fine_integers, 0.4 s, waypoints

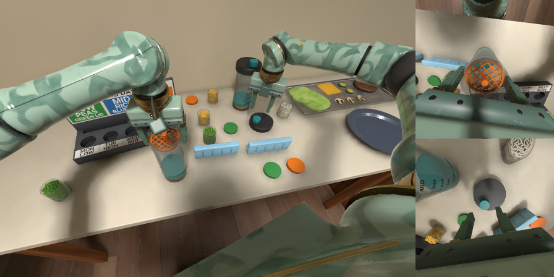R 487 -432 104, 0 -1 -100, -77 -64 1, 48. L 429 -57 180, 0 0 -100, 37 93 0, 87. Base. Head -26 51. Camera 128 -34 529, 56 -28 -78, -44 -90 0
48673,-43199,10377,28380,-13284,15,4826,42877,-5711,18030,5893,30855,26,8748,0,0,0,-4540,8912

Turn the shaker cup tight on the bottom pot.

48641,-43193,10385,28382,-13266,38,4826,42809,-5702,17979,5911,30912,52,11000,-10,-6,-1,-4537,8912
